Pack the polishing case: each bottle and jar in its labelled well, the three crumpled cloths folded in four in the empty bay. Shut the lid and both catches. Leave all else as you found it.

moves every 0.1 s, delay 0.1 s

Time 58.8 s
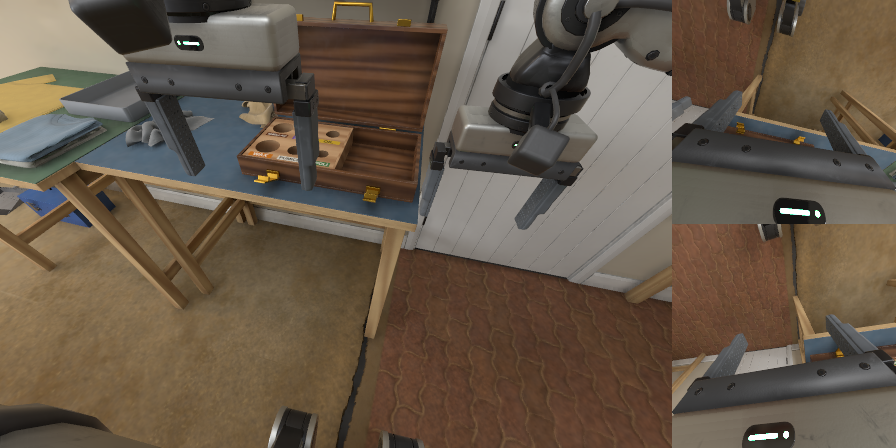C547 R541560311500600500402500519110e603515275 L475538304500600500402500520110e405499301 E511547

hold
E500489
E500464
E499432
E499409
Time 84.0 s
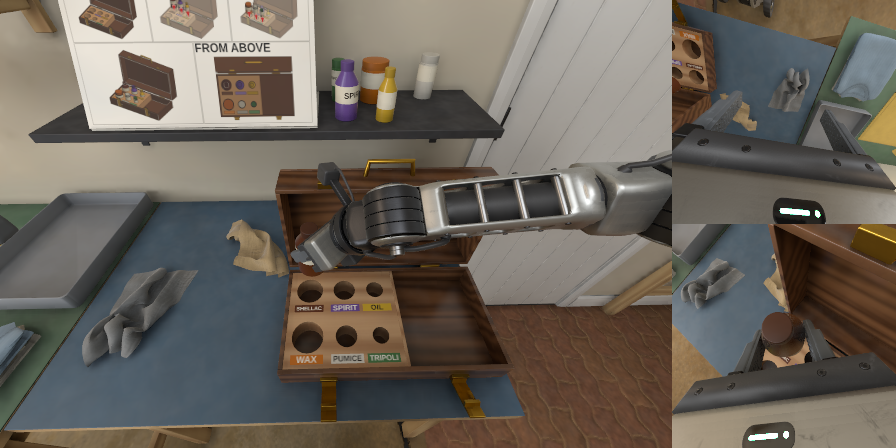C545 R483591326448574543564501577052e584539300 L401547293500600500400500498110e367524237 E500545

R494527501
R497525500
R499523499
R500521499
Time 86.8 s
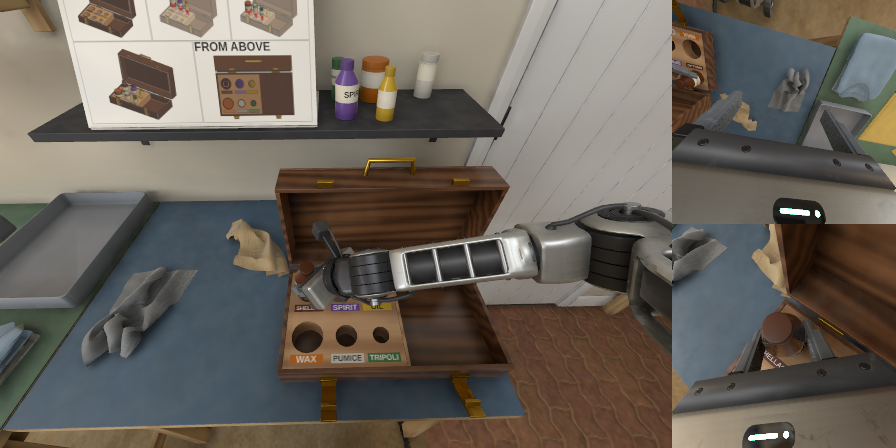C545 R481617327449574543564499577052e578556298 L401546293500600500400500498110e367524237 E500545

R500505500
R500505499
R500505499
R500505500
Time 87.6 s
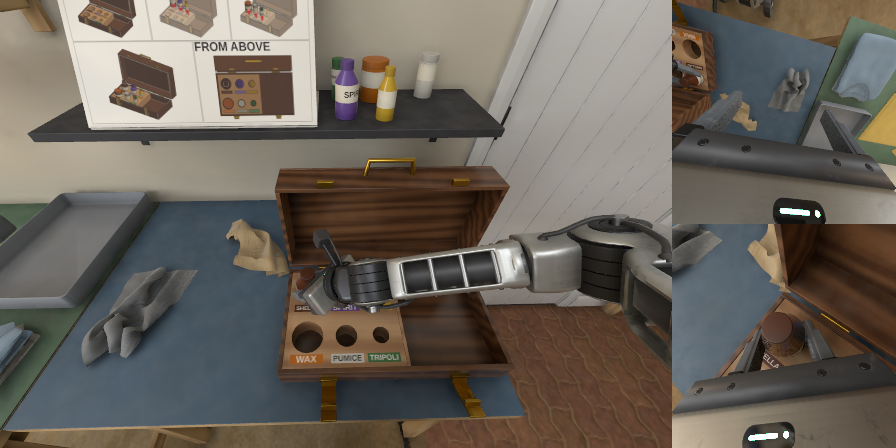C545 R481622327449574543564499577052e578559297 L401546293500600500400500498110e367524237 E500545

R501503499
hold
R500500500
hold
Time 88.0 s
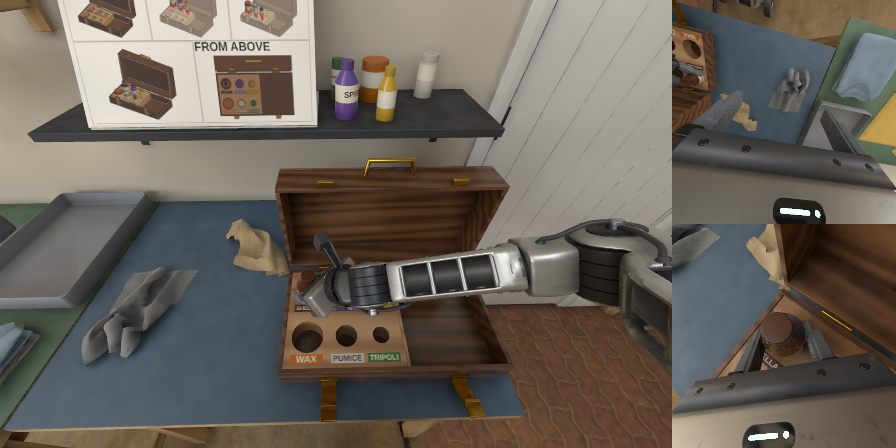C545 R481624326449574543564499577052e578560296 L401546293500600500400500498110e367524237 E500545

hold
R500500500500500500514
hold
hold
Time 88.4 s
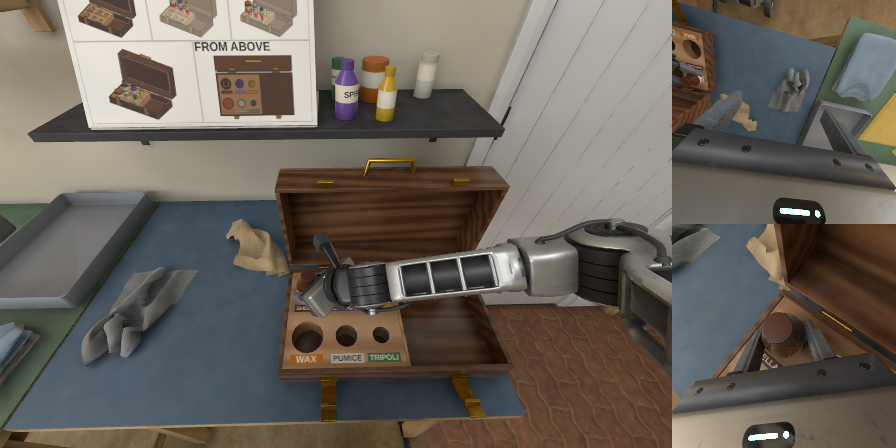C545 R481624327449574543564499577066e577560296 L401546293500600500400500498110e367524237 E500545

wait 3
R501497499
R502493498
R504486497
R505480496e508487503
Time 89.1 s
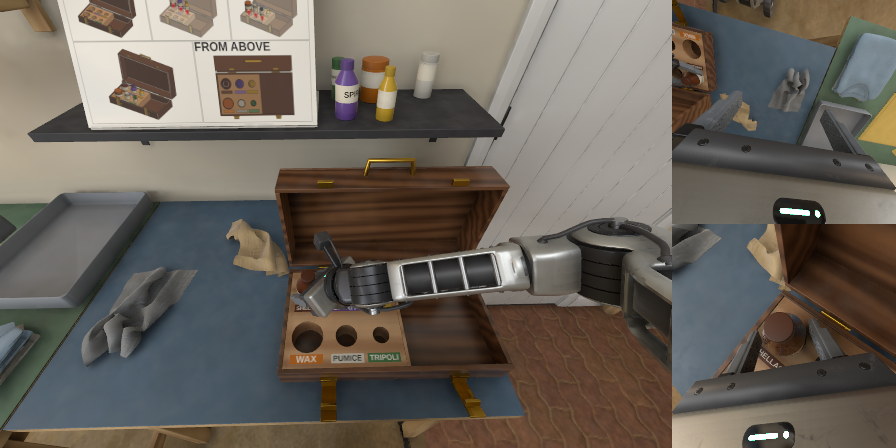C545 R481622326449574543564499577066e578560296 L401546293500600500400500498110e367524237 E500545

R506475496e509484503
R507472494e510483502
R509468495500502500500e511480502
R510466496500504500500
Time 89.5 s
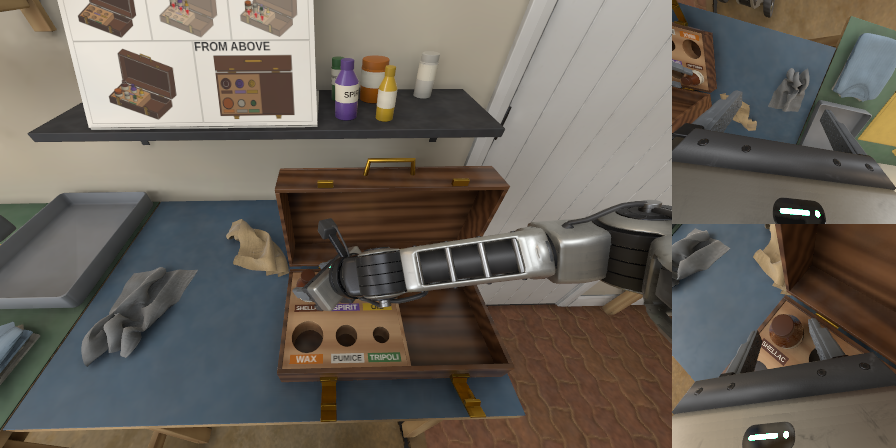C545 R484612324449574543564499577066e582553297 L401546293500600500400500498110e367523237 E500545

R511463498500506500500
R512460500500507500500
R514458502500509500500e509476501
R515457502500510500500e508474501
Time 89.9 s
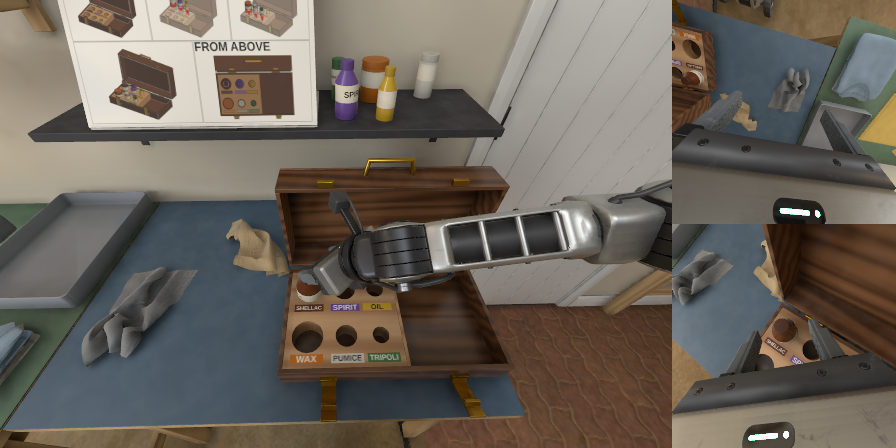C545 R489595323452574547570499571066e587545297 L401546293500600500400500498110e367524237 E500545

R515456502499511500500e506473501
R515456502499511500500
R515456502500511500500
R515456502500511500500
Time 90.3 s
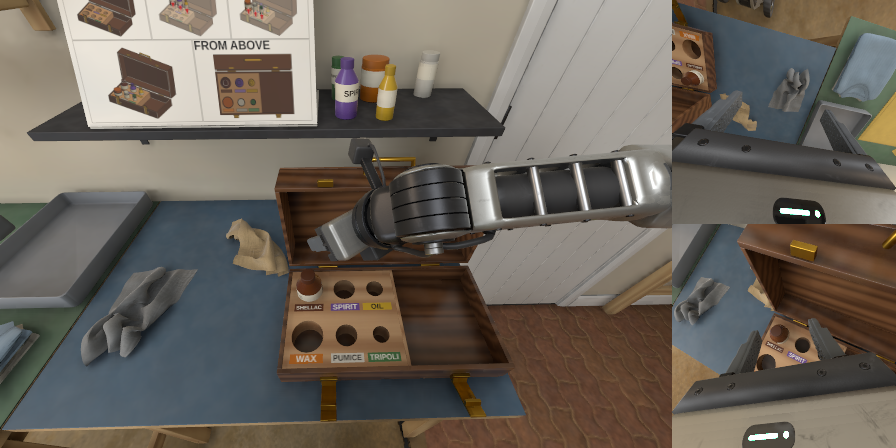C545 R496575324460574554581500559066e590533298 L401546293500600500400500498110e367523237 E500545

R515456503500511500500
R514457505500511500500e502471497
R511461511500511500500
R508466519500510500500
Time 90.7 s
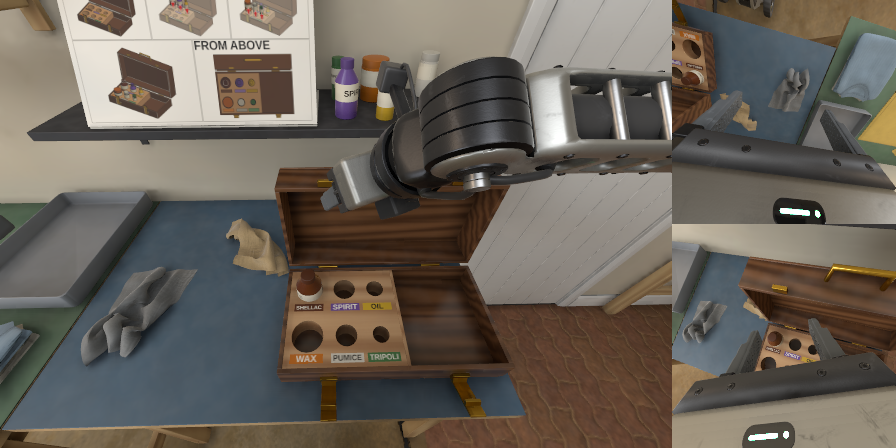C545 R502556325470574560589500545066e591522297 L401546293500600500400500498110e367523237 E500545

R504471528500510500500
R502476535500510500500
R500479540500509500500
R498480542500509500500
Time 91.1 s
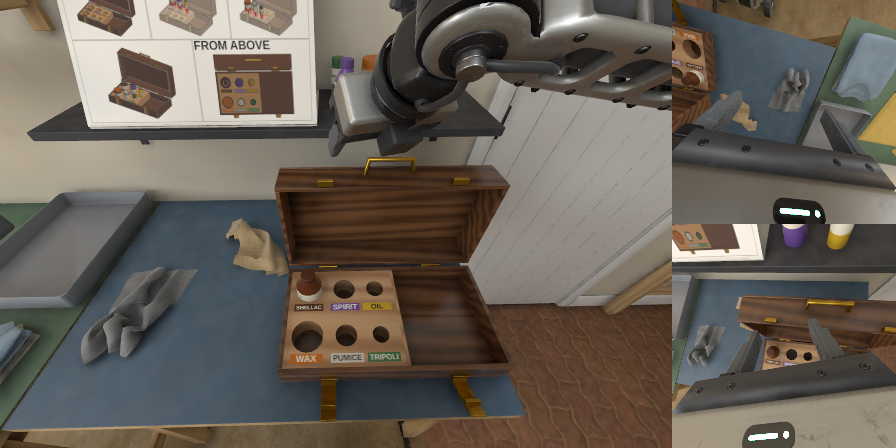C545 R505543337479575563595500530066e587515297 L401546293500600500400500498110e367523237 E500545

R498480543501510500500
R498481542501509500500
R498485540501508500500
R499490537501507500500
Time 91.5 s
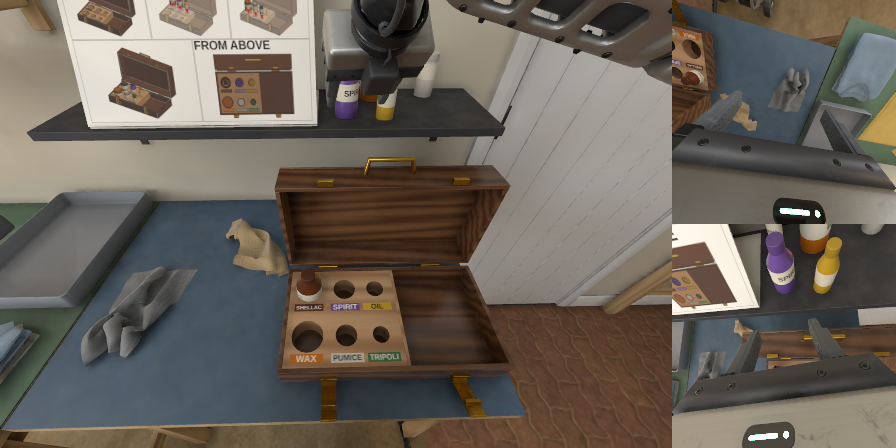C545 R504534355488575566599501517066e578511301 L401546293500600500400500498110e367523237 E500545

R499497532501505500500
R498502528500503500500
R498508525
R498512522
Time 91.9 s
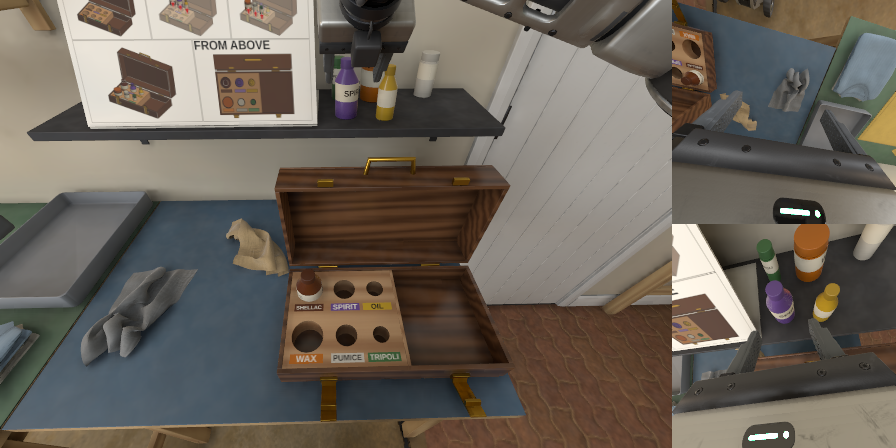C545 R503532369494575566600501509066e569510303 L401546293500600500400500498110e367523237 E500545

R498513521
R499512520501500500500
R498512518
R499509515
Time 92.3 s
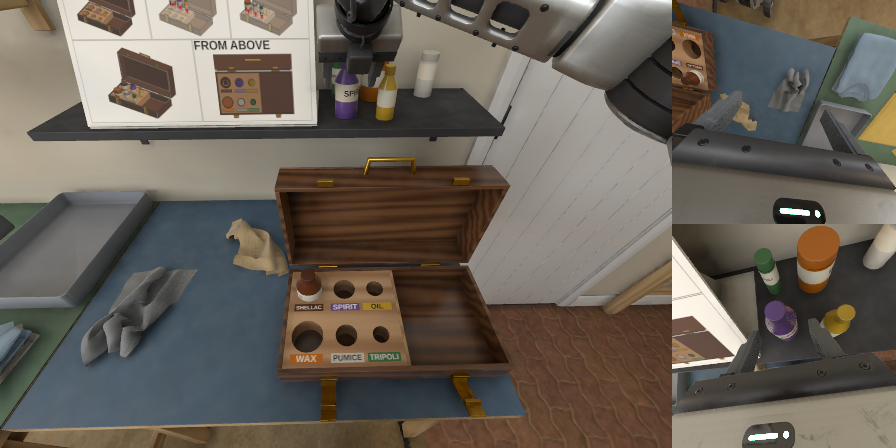C545 R502537379494575566600500509066e565513305 L401546293500600500400500498110e367523237 E500545

R499506511
R499504507
hold
R500501501
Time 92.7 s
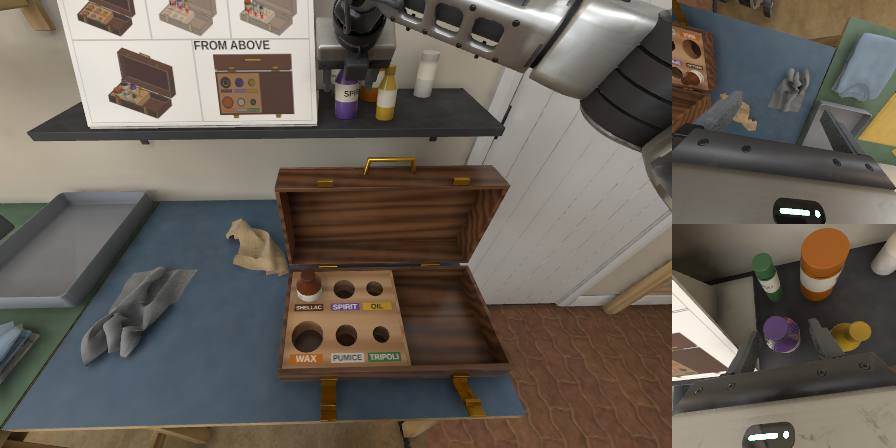C545 R502540384494574567600500509066e562515306 L401546293500600500400500498110e367523237 E500545

hold
hold
R500500499500500500495
hold
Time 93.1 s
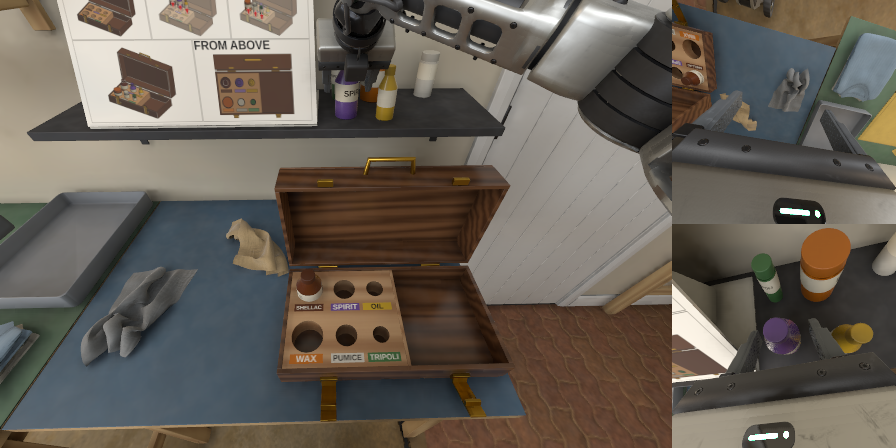C545 R502541384494574567600500509066e562515306 L401546293500600500400500498110e367523237 E500545

R500499500500500500495
hold
R500500500500500500495
hold
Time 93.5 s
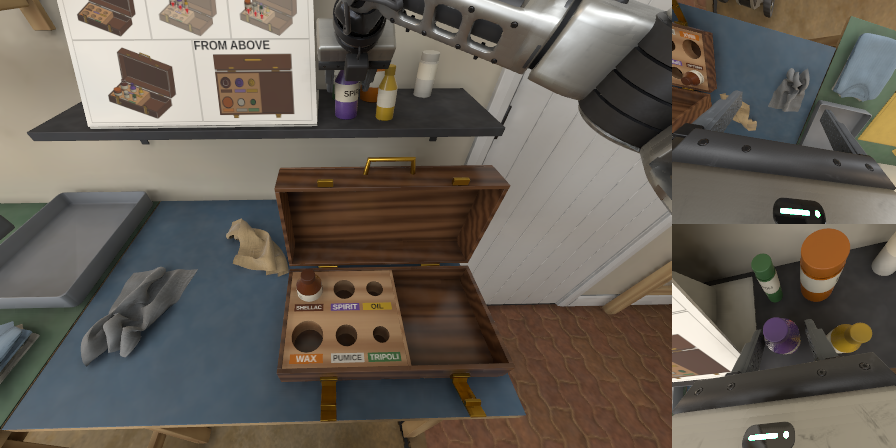C545 R502540384494574567600500509056e562515306 L401546293500600500400500498110e367523237 E500545

R500500500500500500495
hold
R500500500500500500495
hold
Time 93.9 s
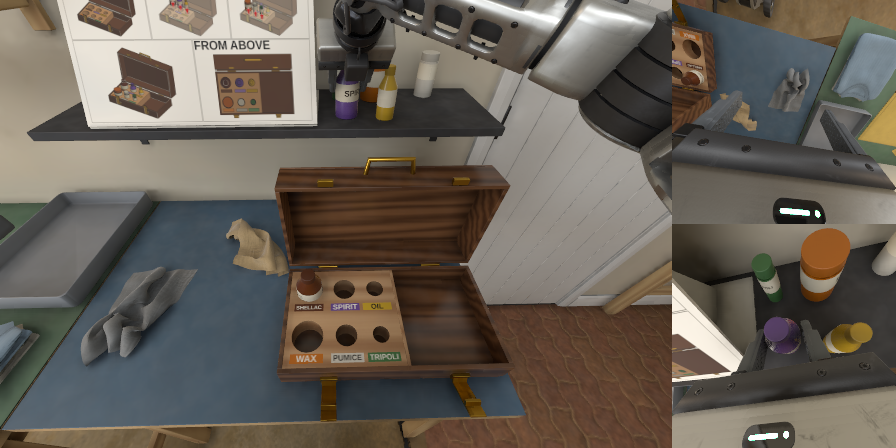C545 R502540384494574567600500509046e562515306 L401546293500600500400500498110e367523237 E500545

R500500500500500500495
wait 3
R500498500
R500496499
R500492495
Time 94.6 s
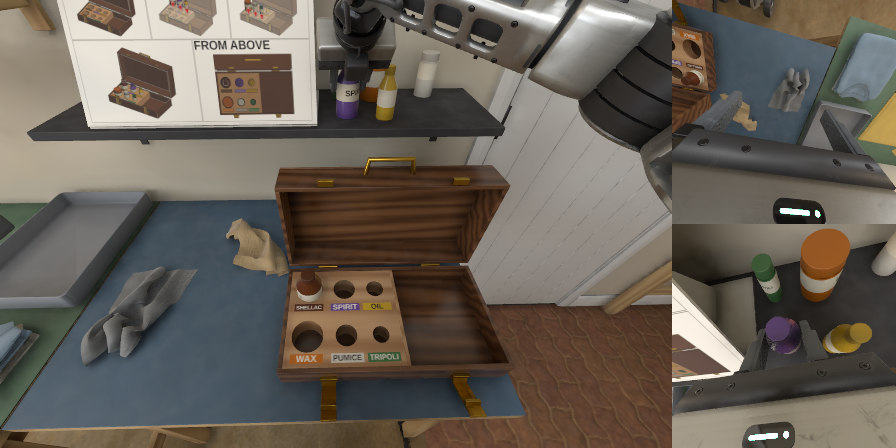C545 R502540384494574567600500509042e562515306 L401546293500600500400500498110e367523237 E500545

R501490490500499500500
R502489483500497500500
R503490475500496500500e520492495
R504492466500494500500
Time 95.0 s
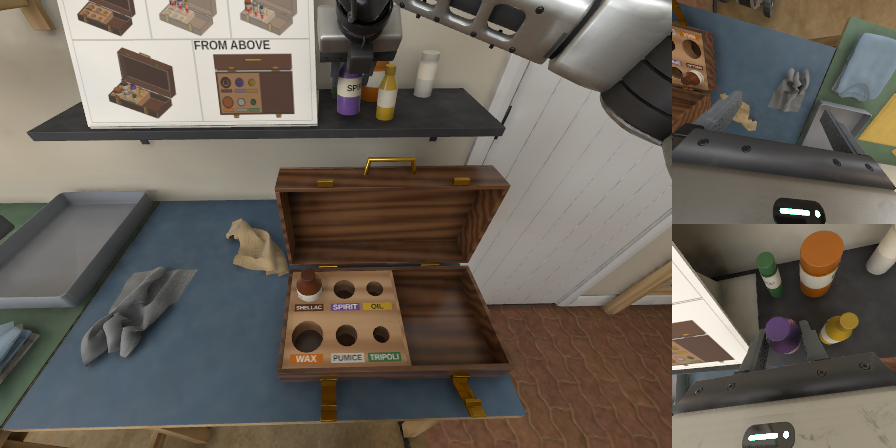C545 R502536378492574566599500512042e565514305 L401546293500600500400500498110e367523237 E500545

R505494460500493500500
R505497458500492500500
R505499457499490500500
R505502457499488500500
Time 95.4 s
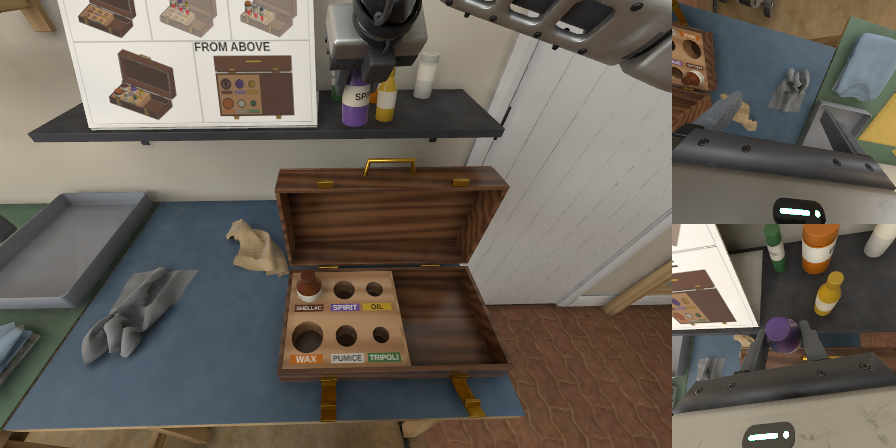C545 R504535361485574565597500523042e577512301 L401546293500600500400500498110e367524237 E500545

R504504457500487500500
R504505457500487500500
R504506457499486500500
R503509460499485500500
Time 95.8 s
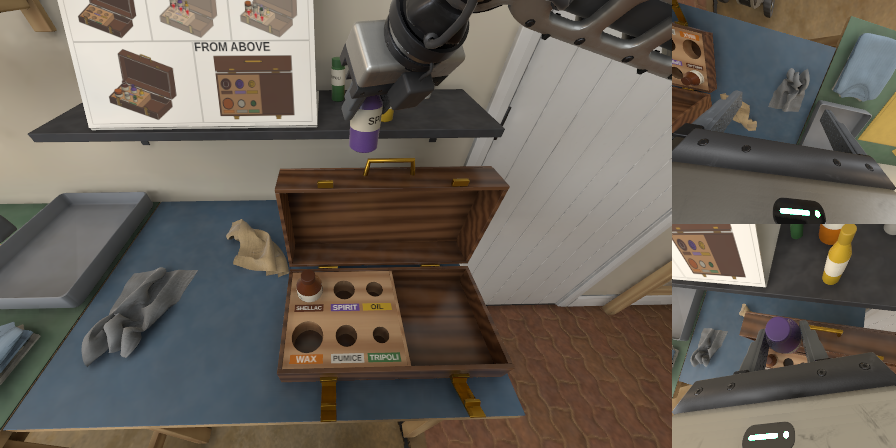C545 R507536342472574561591500541042e589514296 L401546293500600500400500498110e367524237 E500545

R502513465500486500500e520507487
R500521473500486500500
R498529481499486500500
R496536488499486500500
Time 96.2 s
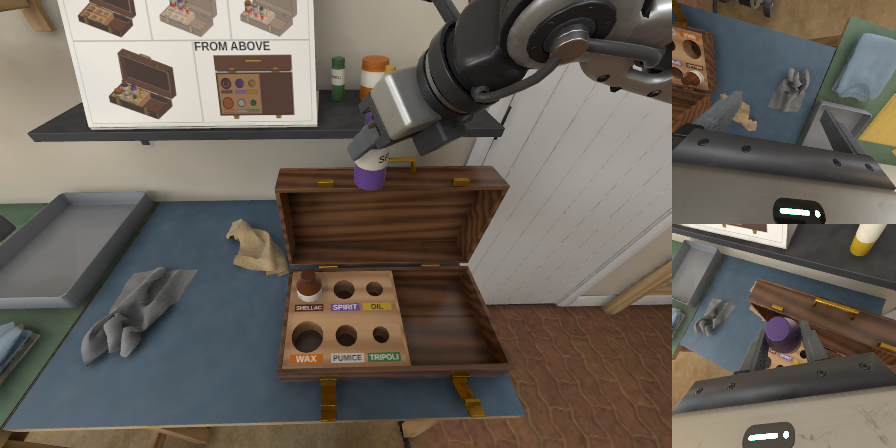C545 R507544328460574554580500560042e598518291 L401546293500600500400500498110e367523237 E500545

R495540493500486500500
R494542495500487500500
R494542497500488500500
R494542498500491500500e502520497
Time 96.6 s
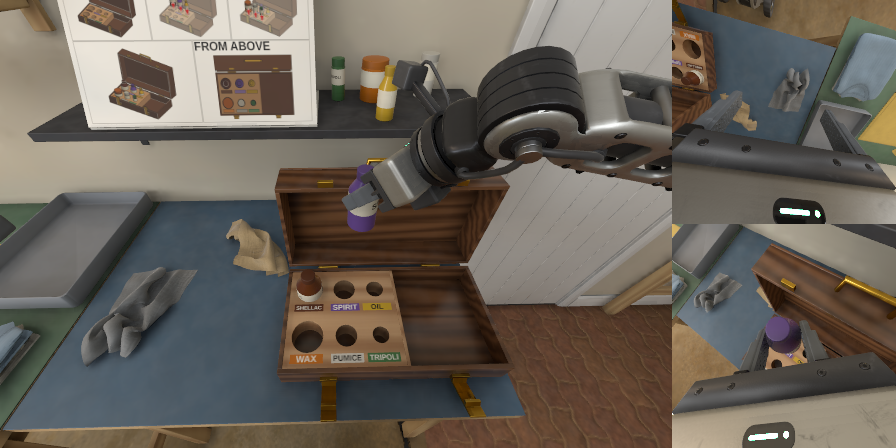C545 R505561325450574544567500575042e602529288 L401546293500600500400500498110e367523237 E500545

R494542500500494500500e498520499
R493542502500497500500e496521501
R493542504e494520502
R494540504
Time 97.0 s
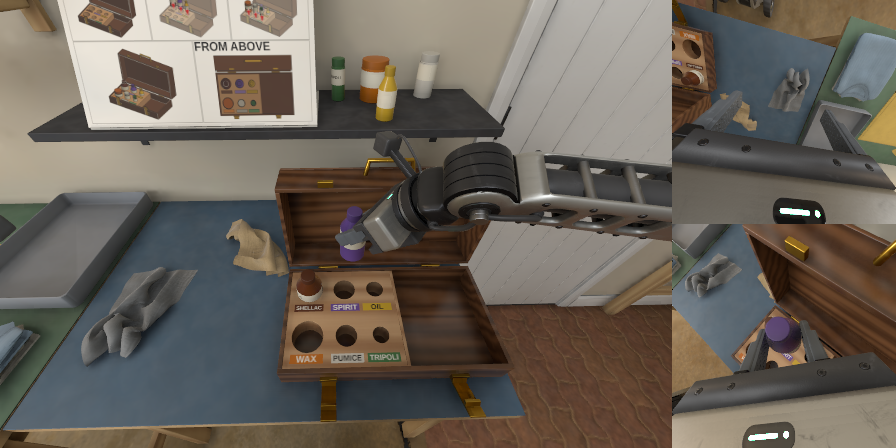C545 R502580326447574540560500580042e602539288 L401546293500600500400500498110e367523237 E500545

R494537503
R496534502
R498530501
R499527500
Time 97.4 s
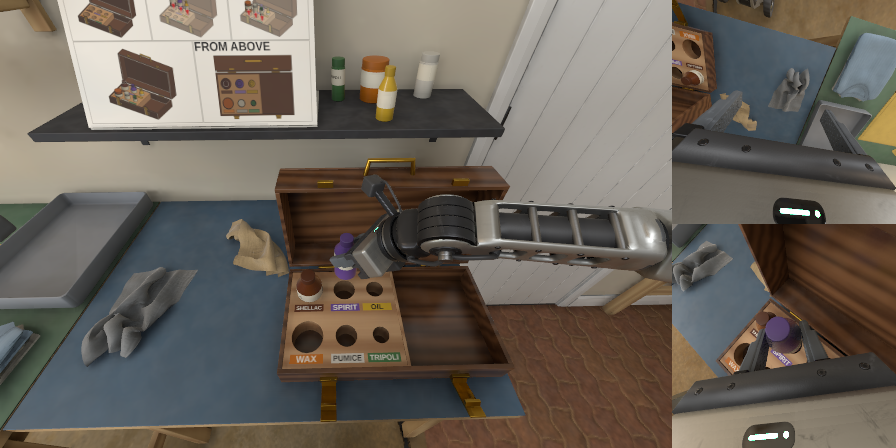C545 R500596327447574540560500580042e599548288 L401546293500600500400500498110e367523237 E500545

R500525500
R500522500
R500518500e498506499
R500512500
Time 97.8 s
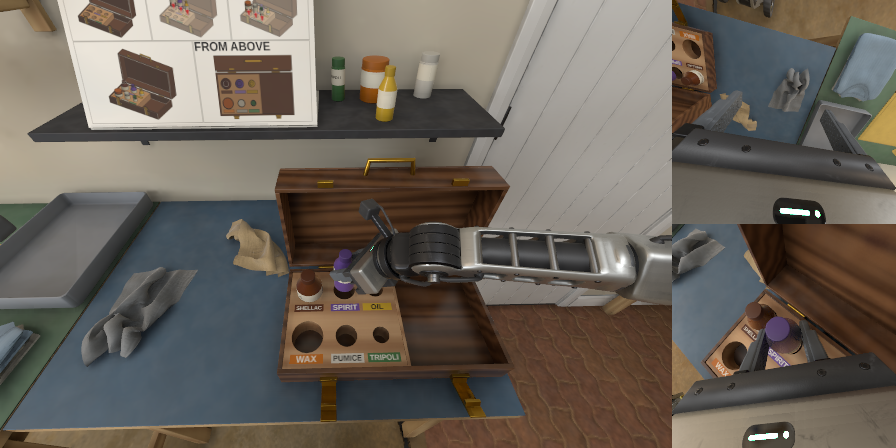C545 R499607327447574540561500580042e598555287 L401546293500600500400500498110e367523237 E500545

R500507500
hold
R500501500
hold
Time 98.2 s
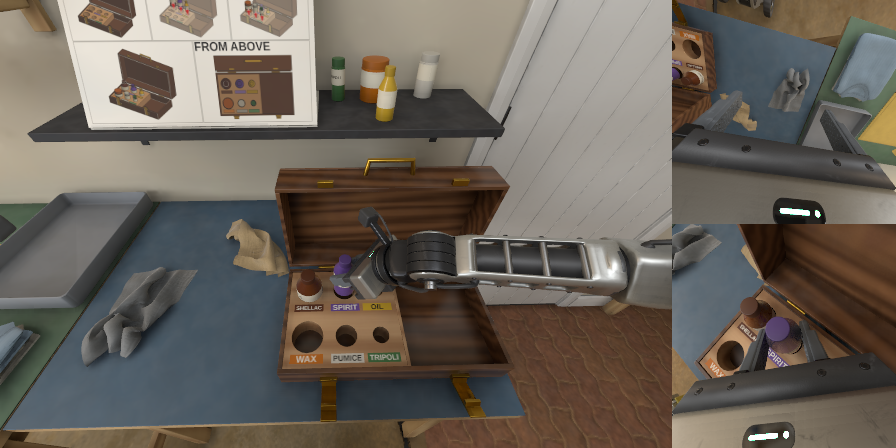C545 R499610327447574540561500580042e597556286 L401546293500600500400500498110e367523237 E500545

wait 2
R501500500
R501502500
R501504500500499500500
R500504500
R500505500
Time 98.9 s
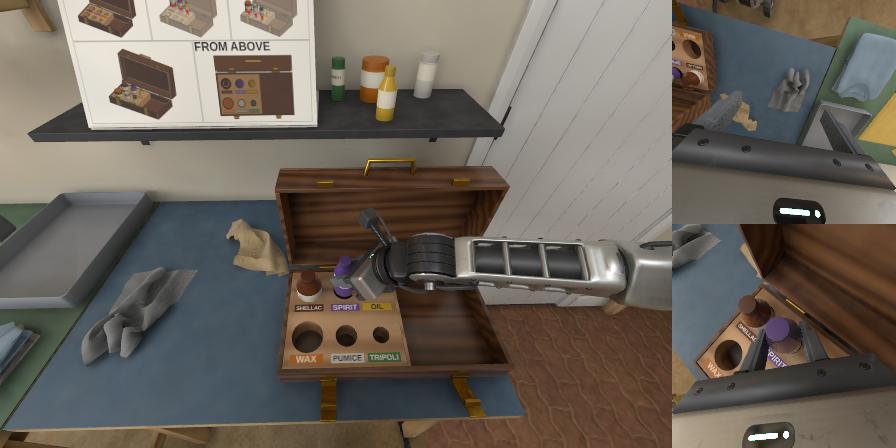C545 R500611327446574540560500580042e597556286 L401546293500600500400500498110e367523237 E500545

R500505499
R500505499
R500506500
R500506500
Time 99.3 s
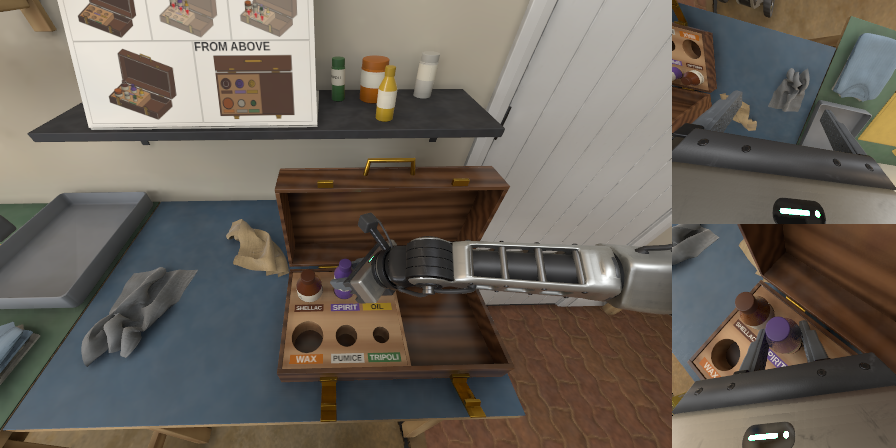C545 R500614327446574540560500580042e597557286 L401546293500600500400500498110e367523237 E500545

R501505500
R500505500
R500505500
R500505499
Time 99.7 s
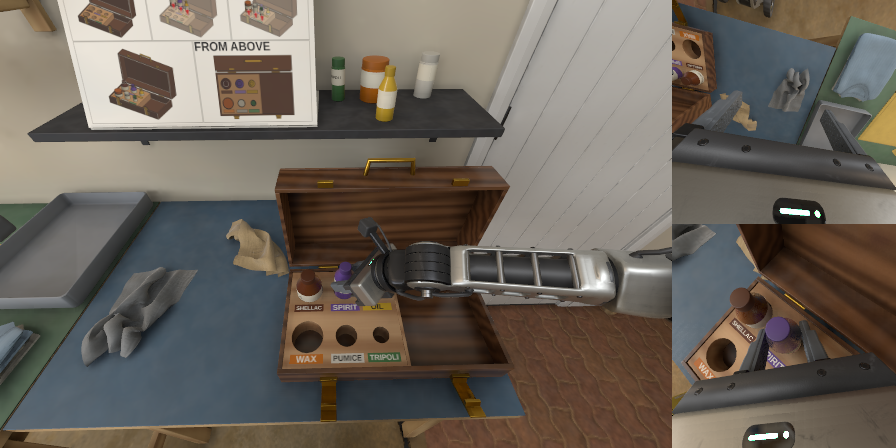C545 R500616327446574540560500580042e597559285 L401546293500600500400500498110e367523237 E500545

R500505500
R500505500
R500505500
R500505500
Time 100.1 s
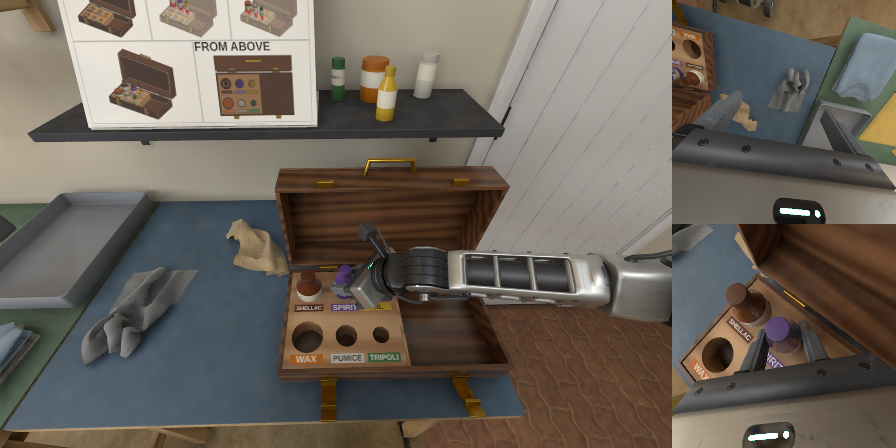C545 R500619327446574540560500580042e596560285 L401546293500600500400500498110e367523237 E500545

R500505500
R500505499
R500505500
R500505500
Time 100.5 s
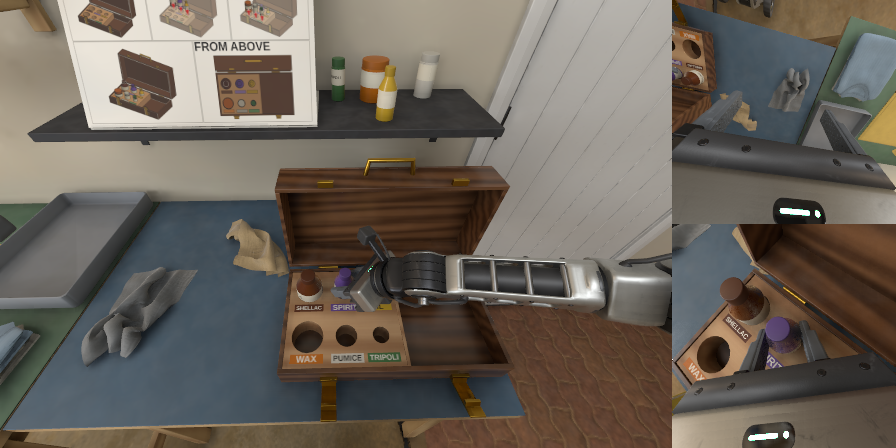C545 R500621327446574540560500580042e596561285 L401546293500600500400500498110e367523237 E500545

R500505500
R500505500
R500503500
hold
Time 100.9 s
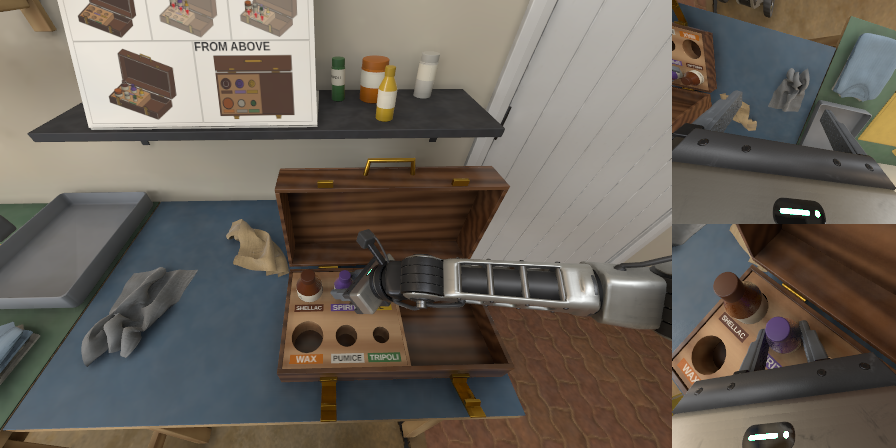C545 R500624327446574540560500580042e595563284 L401546293500600500400500498110e367523237 E500545

R501500500
hold
R500500500
R500500500500500500514
hold
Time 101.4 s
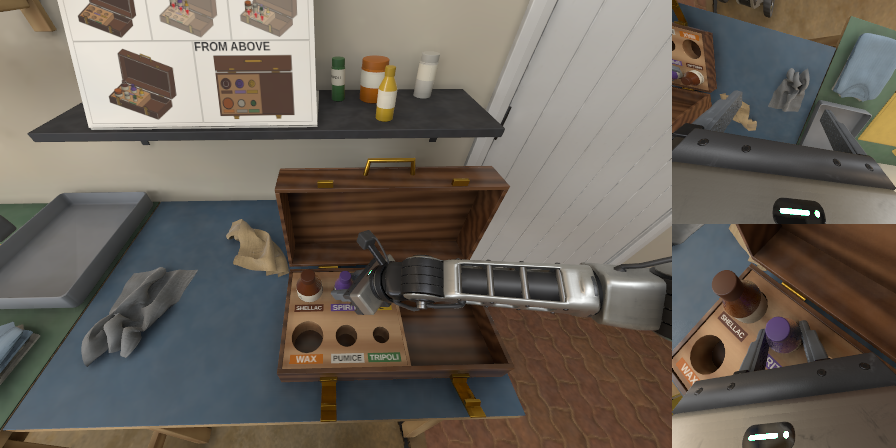C545 R500624327446574540560500580042e595563284 L401546293500600500400500498110e367523237 E500545

hold
R500500500
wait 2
R501497499
R502492498
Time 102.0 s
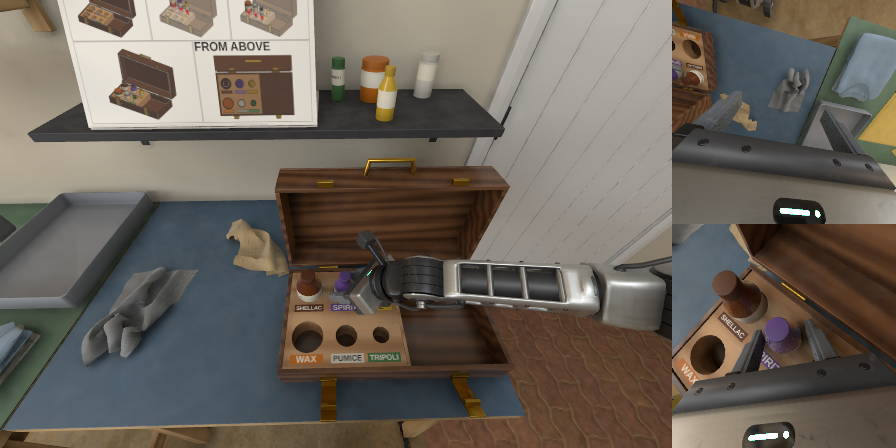C545 R500624327446574540560500580056e595563284 L401546293500600500400500498110e367523237 E500545

R504485497e506490501
R505480496e509486501
R507475495e511485499
R508470494500501500500e512485497
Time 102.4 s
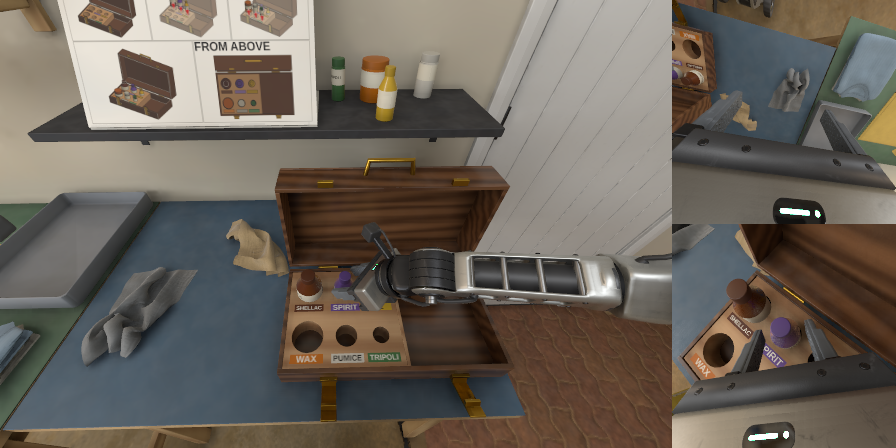C545 R502616326446574540560500580056e598559284 L401546293500600500400500498110e367523237 E500545

R509467495500502500500e512483497
R509465497500504500500e511483498
R510461499500507500500e509482499
R511457501500509500500
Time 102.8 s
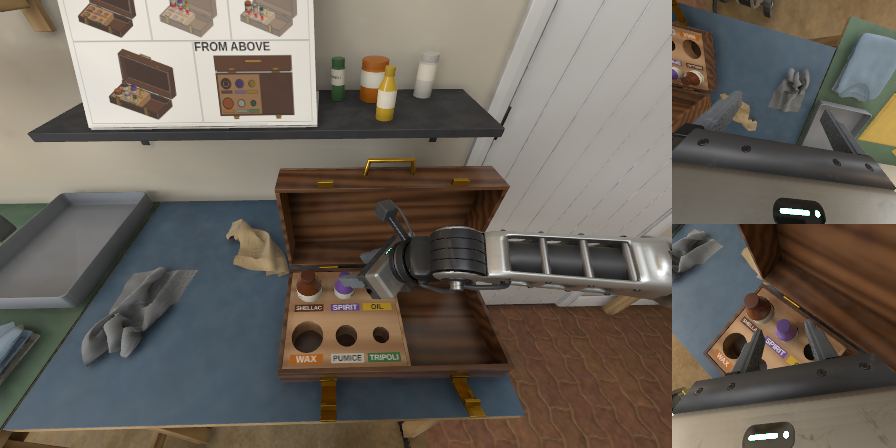C545 R506601324448574543564500577056e603552283 L401546293500600500400500498110e367523237 E500545

R511455502500510500500
R512454502500511500500
R512454503500512500500
R512454503500512500500e502476504
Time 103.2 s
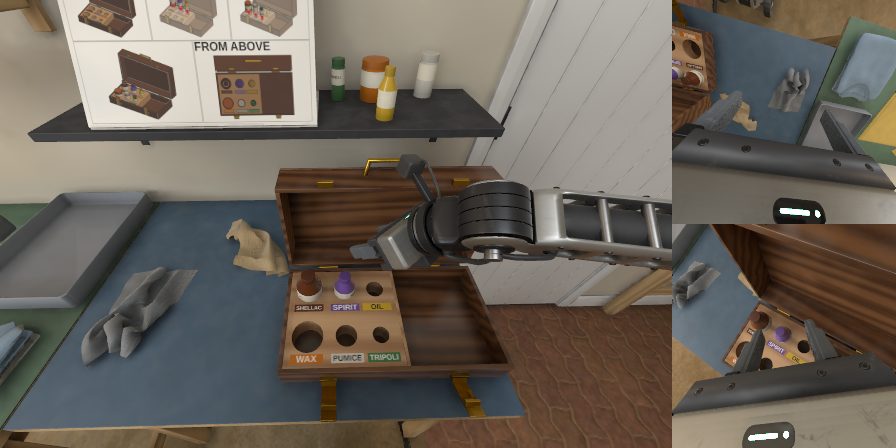C545 R511581325456574550575500566056e606544283 L401546293500600500400500498110e367523237 E500545

R512454502500512500500e499475505
R512454503500512500500e498475505
R511455505500512500500
R511457509500512500500
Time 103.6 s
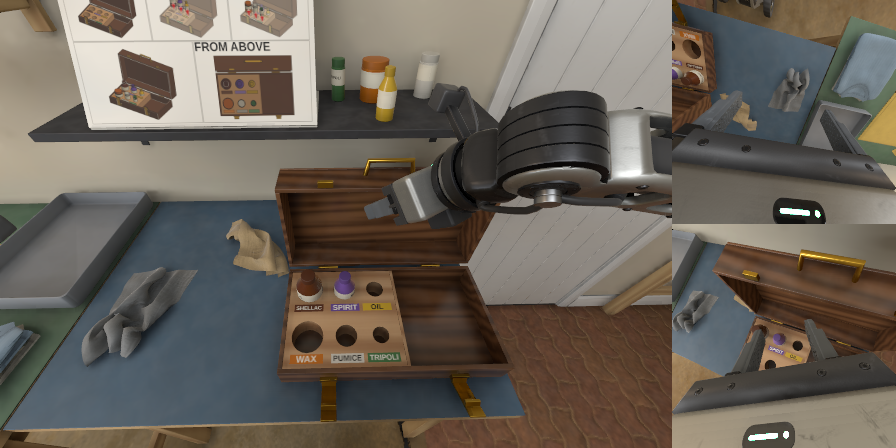C545 R516561326466574558586500551056e606533285 L401546293500600500400500498110e367524237 E500545

R509462516500512500500
R507467525500512500500
R505473534500512500500
R504477540500511499500
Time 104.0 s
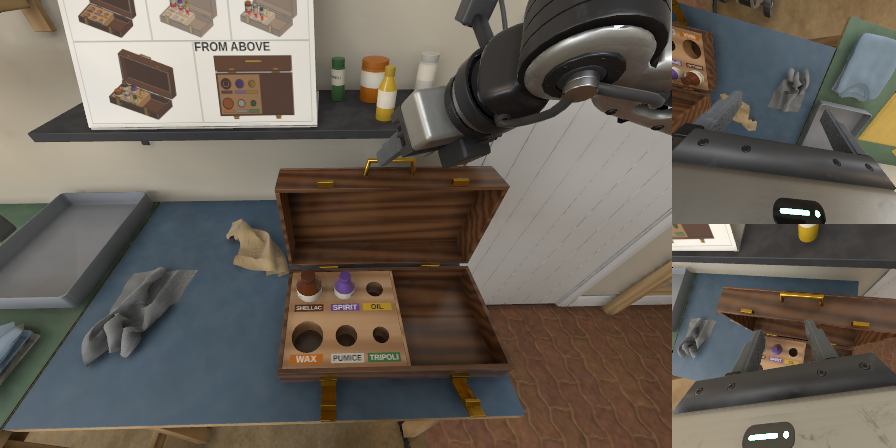C545 R520545334477574563594501534056e602525288 L401546293500600500400500498110e367524237 E500545

R503478543500511499500e480486514
R502479543501511500500e479486513
R502482541501511500500e479488512
R502486539501509500500
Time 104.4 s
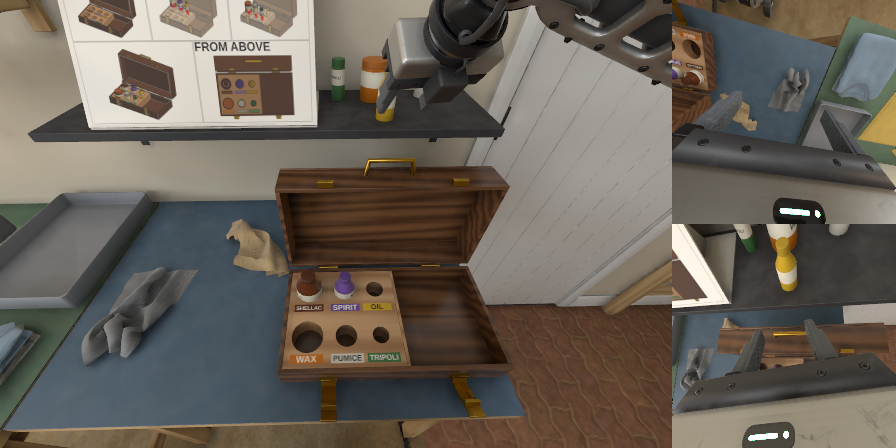C545 R521535353488574566598500518056e594519294 L401546293500600500400500498110e367523237 E500545

R501493535501506500500
R500501530501504500500
R499508525
R498511523500501500500
